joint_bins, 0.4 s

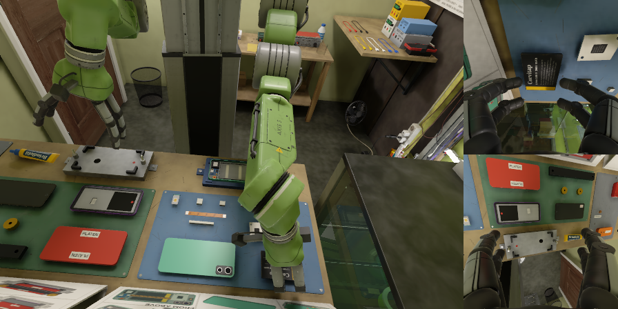R joints -1 -64 96 84 101 145 -145, 355 -276 202, 6 -33 -94, -19 -93 31, 126, tips 18 -74 147, 18 74 147, -18 74 147, -18 -74 147. L joints -15 29 20 39 17 -110 39, 617 135 29, 6 32 -95, -98 20 1, 53, tips 18 35 134, 18 -34 133, -18 -35 134, -18 35 134. Torso joints 773. Base. Camera 797 -47 550, -69 15 -71, 14 99 7

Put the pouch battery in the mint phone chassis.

128 128 128 128 128 128 128 255 128 128 128 128 128 128 128 128 128 128 128 128 128 130 122 125 123 139 125 107 128 128 128 128 128 128 128 128 128 128 128 128 128 128 128 128
